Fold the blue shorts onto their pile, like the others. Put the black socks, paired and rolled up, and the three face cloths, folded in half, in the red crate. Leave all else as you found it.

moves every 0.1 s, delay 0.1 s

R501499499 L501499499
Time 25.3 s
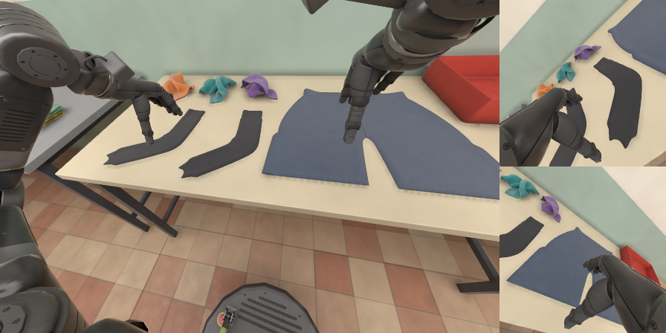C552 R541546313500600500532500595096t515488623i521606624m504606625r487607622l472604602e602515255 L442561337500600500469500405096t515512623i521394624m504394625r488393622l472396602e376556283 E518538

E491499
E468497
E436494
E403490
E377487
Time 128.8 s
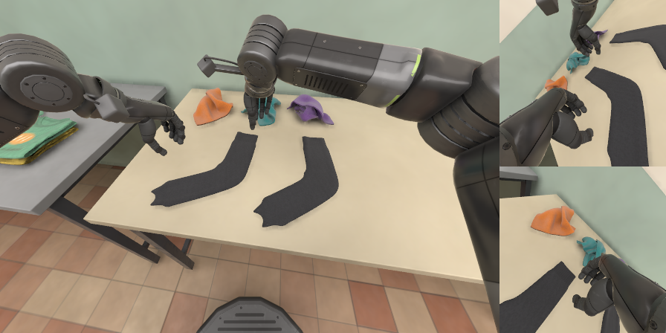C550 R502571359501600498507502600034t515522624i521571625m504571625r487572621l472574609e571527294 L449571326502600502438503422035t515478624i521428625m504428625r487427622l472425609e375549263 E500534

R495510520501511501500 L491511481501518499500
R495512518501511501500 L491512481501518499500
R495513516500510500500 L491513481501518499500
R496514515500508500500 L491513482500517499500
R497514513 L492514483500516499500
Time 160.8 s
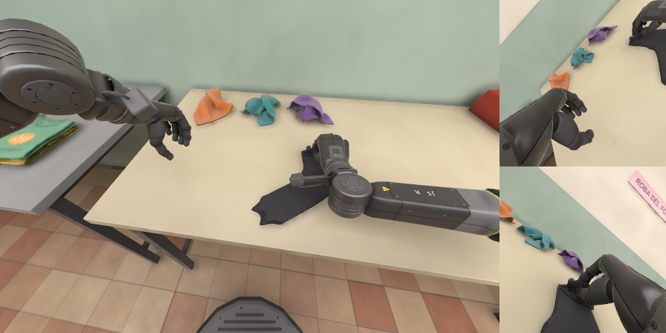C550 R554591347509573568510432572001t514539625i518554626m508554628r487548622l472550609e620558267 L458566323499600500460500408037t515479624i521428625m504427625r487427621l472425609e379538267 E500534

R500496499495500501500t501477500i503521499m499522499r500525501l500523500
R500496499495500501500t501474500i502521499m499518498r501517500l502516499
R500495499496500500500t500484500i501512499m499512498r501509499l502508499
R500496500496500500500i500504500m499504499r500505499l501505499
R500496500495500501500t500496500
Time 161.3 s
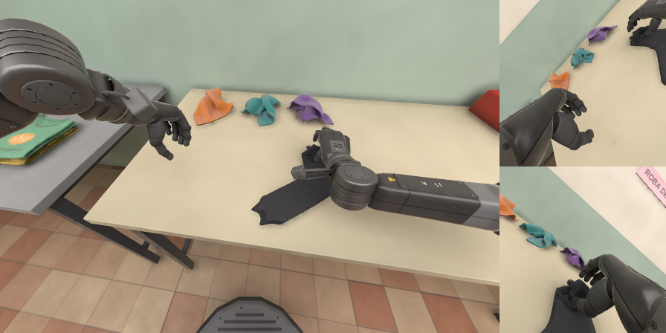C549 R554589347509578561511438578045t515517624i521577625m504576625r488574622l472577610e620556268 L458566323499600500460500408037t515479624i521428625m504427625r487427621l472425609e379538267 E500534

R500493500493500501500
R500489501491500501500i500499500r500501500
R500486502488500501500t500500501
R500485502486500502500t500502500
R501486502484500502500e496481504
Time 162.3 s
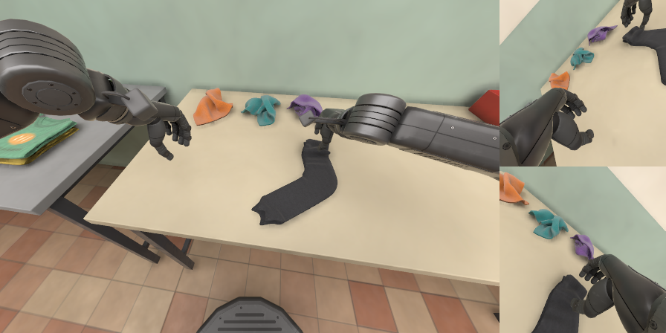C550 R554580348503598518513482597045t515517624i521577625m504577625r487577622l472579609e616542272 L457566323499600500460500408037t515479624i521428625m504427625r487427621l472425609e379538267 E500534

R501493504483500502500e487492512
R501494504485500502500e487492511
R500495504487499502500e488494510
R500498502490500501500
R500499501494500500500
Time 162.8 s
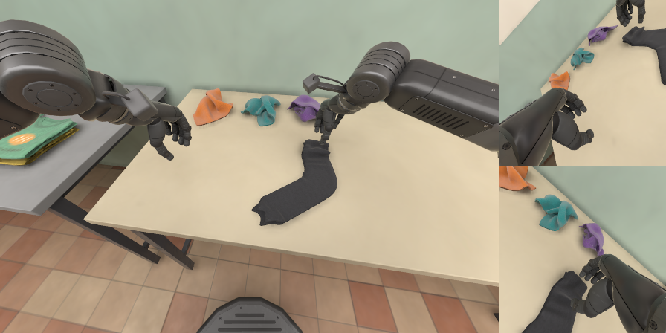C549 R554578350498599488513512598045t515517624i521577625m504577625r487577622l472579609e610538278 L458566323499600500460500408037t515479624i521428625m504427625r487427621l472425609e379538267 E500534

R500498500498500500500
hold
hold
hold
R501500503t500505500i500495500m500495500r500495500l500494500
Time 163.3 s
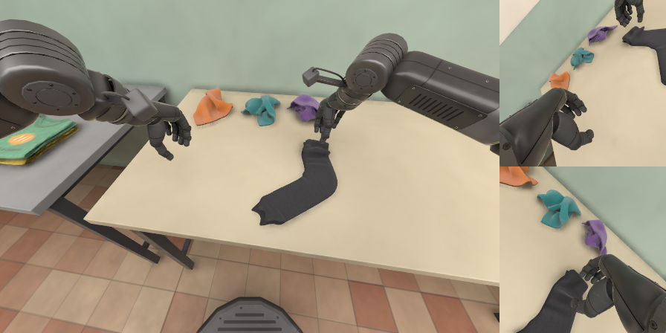C549 R554578350498599486513514598045t515517624i521577625m504577625r487577622l472579609e609538278 L458566323499600500460500408037t515479624i521428625m504427625r487427621l472425609e379538267 E500534

R503502509501501500500
R504506515502501500500t500505500i500495500m500495500r500495500l500494500
R504509519502501500500t500504500i500495500m500495500r500495500l500496500
R504513519502501500500t500504500i500496500m500495500
R504514517502501500500t500501500i500499500m500499500
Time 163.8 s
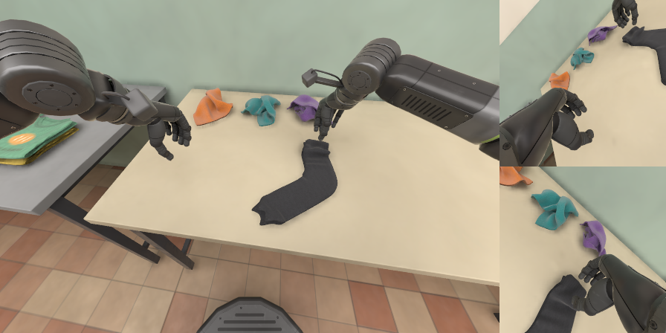C549 R555581357498599488514512598033t515523624i521570625m504570625r487570622l472572609e607540281 L457566323499600500460500408037t515479624i521428625m504427625r487427621l472425609e379538267 E500534

R503518514t500509498i500496499m500498499
R502521511t500502500i500499500m500499500
R501523506501501500500t500506499i500497500m500498500
R501521502t501511497i500494498m500496499
R501516499t500498500i500501500m500500501
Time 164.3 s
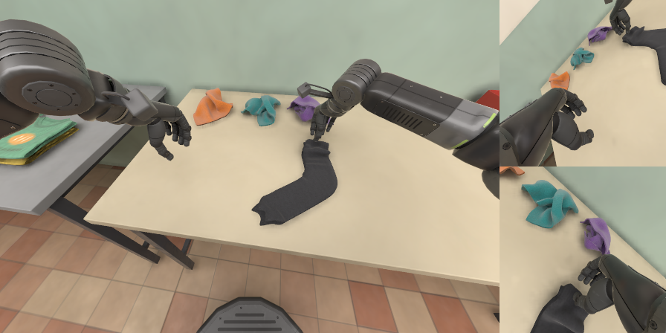C550 R557592363498599490516511598023t515529624i521566625m504567625r487569622l472571609e605546282 L458566323499600500460500408037t515479624i521428625m504427625r487427621l472425609e379538267 E500534

R500508498m500501500
R500504498
R500503499t499495502m500501500
R500503499t500496501
hold
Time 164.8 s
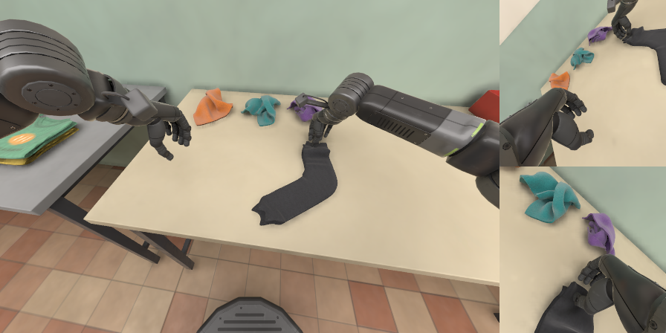C549 R557596363498600490516510598026t515527624i521568625m504568625r487569622l472571609e605547282 L458566323499600500460500408037t515479624i521428625m504427625r487427621l472425609e379538267 E500534

R500503498
hold
Rt500497501
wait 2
Rt500504500i500496500m500495500r500495500l501495500
R500502496t500505500
R500502495i500496500m500495500r500495500l500495500
R501502495t500504500i500496500m500495500r500495500l500495500
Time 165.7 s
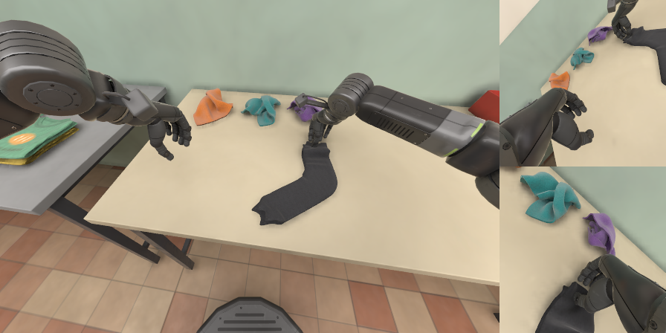C549 R557595362498599490516510598018t515531624i521564625m504563625r487563622l472566609e606547282 L458566323499600500460500408037t515479624i521428625m504427625r487427621l472425609e379538267 E500534

R500502496t500504500i500496500m500495500r500495500l500495500
R500502496i500496500m500495500r500495500l500495500
R500502496t500503500i500496500m500495500r500494500l500495500
R500502496t500503500i500496500m500495500r500495500l500495500
R500502496t500503500i500496500m500494500r500494500l500495500
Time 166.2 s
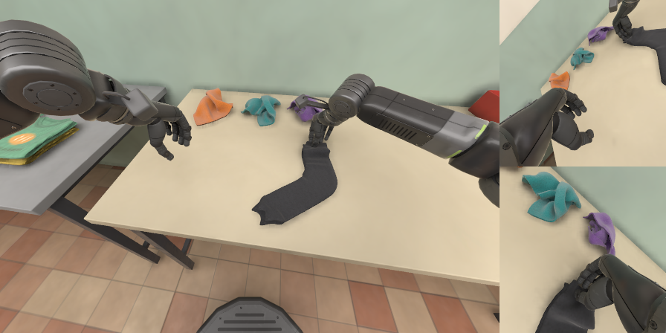C549 R556595361498599490516510598006t515536624i521558625m504555626r487555622l472558609e606547282 L458566323499600500460500408037t515479624i521428625m504427625r487427621l472425609e379538267 E500534

Rt500503500i500495500m500494499r500494500l500495500
Rt500503501i500495500m500494500r500494500l500495500
Rt500503501i500495500m500494500r500494500l500495500
Rt500504500i500495499l500495500
Rt500507500i500494499
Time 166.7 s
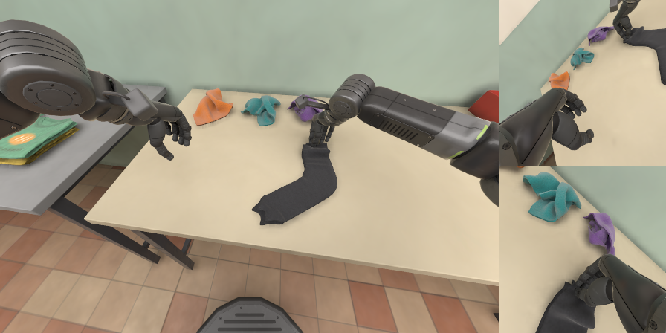C549 R556595361498599490516510598000t515538625i521552626m504550627r487547622l472550609e607547282 L458566323499600500460500408037t515479624i521428625m504427625r487427621l472425609e379538268 E500534

Rt500504499
Rt501516494i499492497m501493496
Rt503529487i498485493m501490494
Rt505538480i498480490m501488493
hold
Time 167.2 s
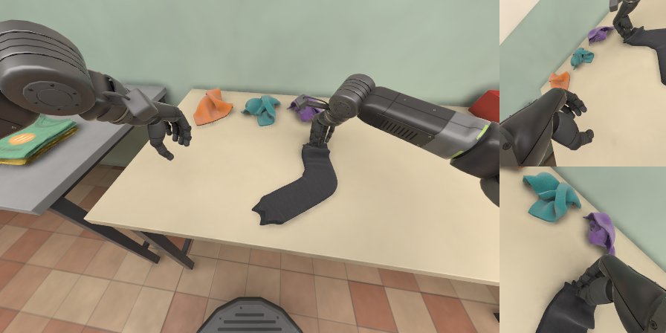C549 R556595361498599490516510598000t513540625i518552626m504548626r487547622l472549609e607547282 L458566323499600500460500408037t515479624i521428625m504427625r487427621l472425609e379538267 E500534

Rt506536482
hold
Ri498480491
hold
hold
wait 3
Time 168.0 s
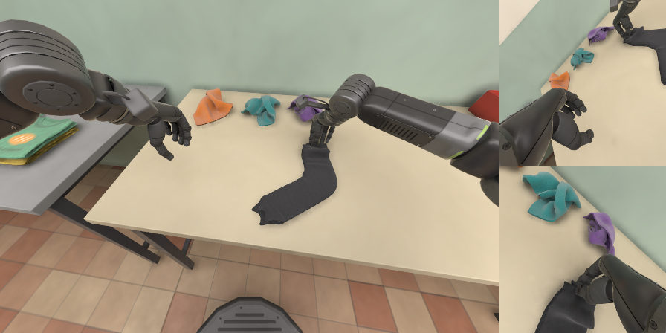C549 R557595361498599490516510598000t515540625i521552626m508549627r487547622l472549609e607547282 L458566323499600500460500408037t515479624i521428625m504427625r487427621l472425609e379538267 E500534

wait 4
R500502499
R500500502502499499500
R501496506505499499500
R501492507508500498500
R501488506510500498500
R501486501513500498500
R500485496515500498500
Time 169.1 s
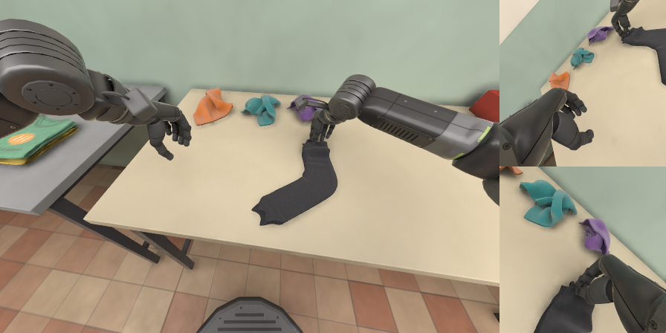C550 R557592364501600502515498599000t515540625i521552626m508549626r487547622l472549609e608547280 L458566323499600500460500408037t515479624i521428625m504427625r487427621l472425609e379538267 E500534

R499485492516500498500
R499486490516499498500
R499489488516500498500
R498491488515500498500
R498493487514500498500e509503491
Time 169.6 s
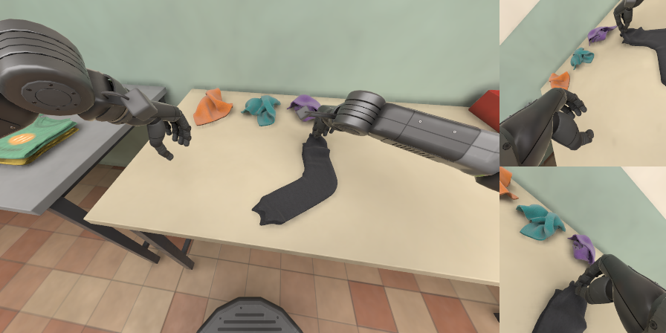C549 R556585360505594533514467593000t515540625i521552626m508548626r487547622l472549609e615549274 L457566323499600500460500408037t515479624i521428625m504427625r487427621l472425609e379538267 E500534

R498494486513500498500
R498496486511500498500
R498497488509500498500
R499499493506500499500
R500499497
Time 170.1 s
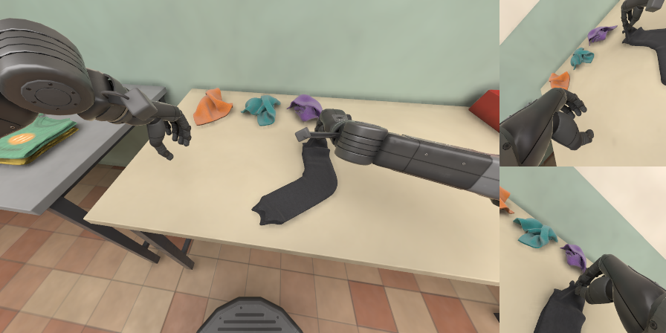C550 R556583355508587549513451586000t515540625i521552626m508548626r487547622l472549609e618551270 L457566323499600500460500408037t515479624i521428625m504427625r487427621l472425609e379538267 E500534

hold
hold
R499499495502500500500
R499500491504500500500
R498501487505500499500
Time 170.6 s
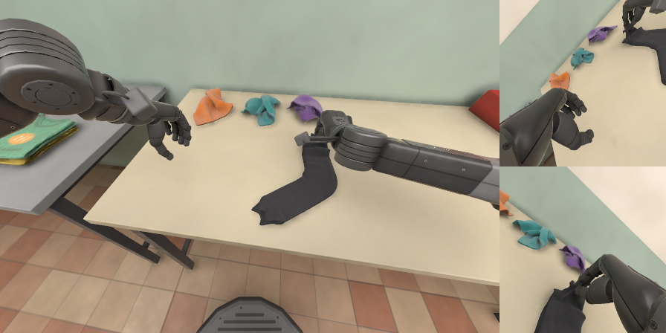C550 R555583354508585552513447584000t515540625i521552626m508548626r487547622l472549609e619552270 L458566323499600500460500408037t515479624i521428625m504427625r487427621l472425609e379538267 E500534

R498501486506500499500
R497502484508500499500
R497504483508500499500
R497505483507500499500e502506497
R498507483506500499500e502506497
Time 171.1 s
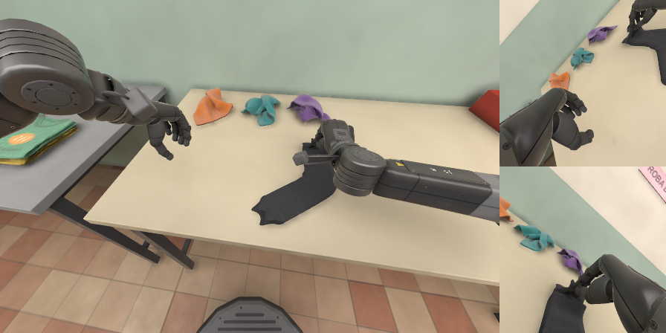C550 R554584347510579561512438578000t515540625i521552626m508548626r487547622l472549609e620555267 L457566323499600500460500408037t515479624i521428625m504427625r487427621l472425609e379538267 E500534

R498508484506500499500e502509497
R498510485505500499500e501509498
R498509488
R498509489
R499508491
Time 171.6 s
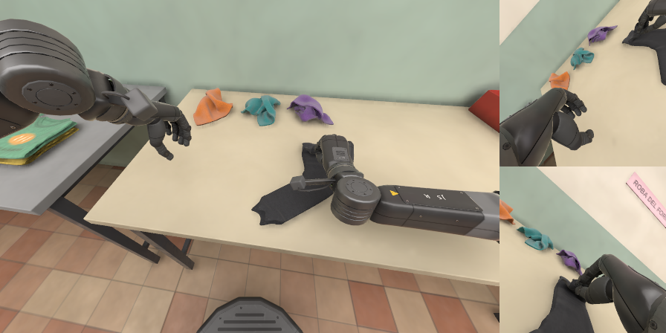C549 R553590340511573567511432572000t515540625i521552626m508548626r487547622l472549609e621559266 L457566323499600500460500408037t515479624i521428625m504427625r487427621l472425609e379538267 E500534

R499506493
R500503496
hold
hold
R500499499497500501500t504532484i498484492m497491494r500502500l500502500
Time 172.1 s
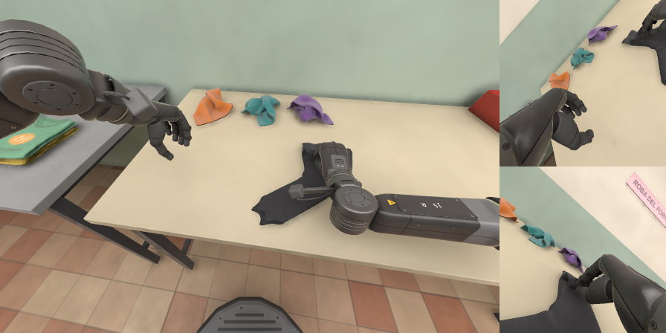C549 R553591338511573567511432573000t515540625i521552626m508548626r487547622l472549609e621560266 L457566323499600500460500408037t515479624i521428625m504427625r487427621l472425609e379538267 E500534

R500498499494500501500t502514493i499496497m497501497r499511501l499508501
R500497500493500501500t500492499i499512499m499514499r499519500l499518501
R500497500493500501500t500482500i497517500m500516500r500515500l500519500
R500498499492500501500t501478501i498517499m500514499r501508499l501514499
R500497499492500501500t500486501i499510500m499511500r501507499
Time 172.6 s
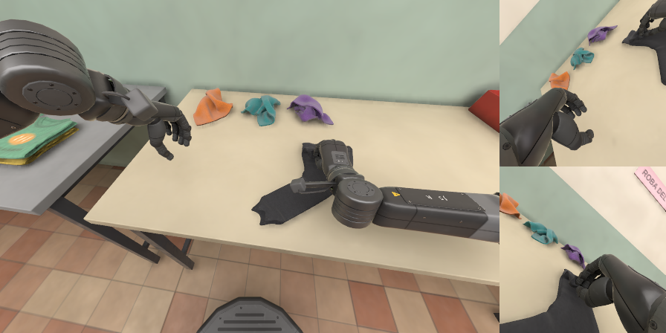C549 R553591338509580559512440579014t515533624i522563625m505562625r487563622l471567610e621558266 L458566323499600500460500408037t515479624i521428625m504427625r487427621l472425609e379538267 E500534

R500497499492500502500t500495500i499503500m500505500
R500498498492500502500i500499501
R499498493493500501500t500501500
R498498488492500501500
R498498485491500501500e501491500
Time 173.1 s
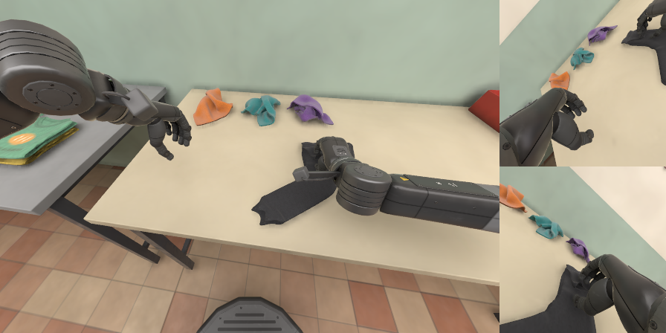C549 R552591336507588547513453587029t515524624i521569626m504569625r487569621l472570609e621555266 L458566323499600500460500408037t515479624i521428625m504427625r487427621l472425609e379538267 E500534

R498497485490500501500
R498491486490500501500
R499483490490500502500
R500477498490500502500
R501475507490500501500
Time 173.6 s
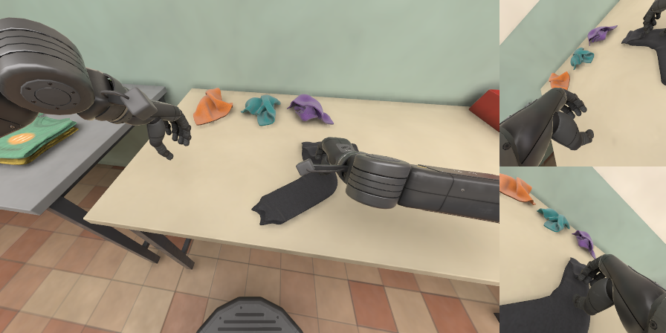C550 R551587329504595531515469594029t515525624i521568626m504569625r487569621l472570609e621549266 L457566323499600500460500408037t515479624i521428625m504427625r487427621l472425609e379538267 E500534

R502477516490500501500
R503479523489500502500
R503486525489500502500e491488510
R504493524490500501500
R504498524492500501500
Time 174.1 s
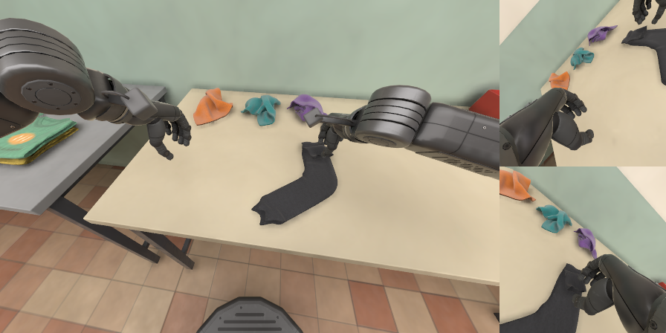C549 R553578338501599512515488598029t515525624i521568626m504569625r487569621l472570609e617543271 L458566323499600500460500408037t515479624i521428625m504427625r487427621l472425609e379538267 E500534

R504500524492500501500
R504500524492500501500
R504500524493500501500
R503500522494500501500
R503500520495500501500
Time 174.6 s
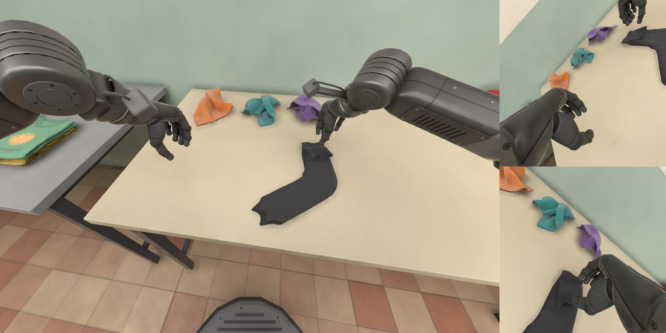C549 R555578351499600497515503599029t515525624i521568626m504569625r487569621l472570609e611543277 L458566323499600500460500408037t515479624i521428625m504427625r487427621l472425609e379538267 E500534

R503501518495500501500
R503501516496500501500
R501500509
hold
hold
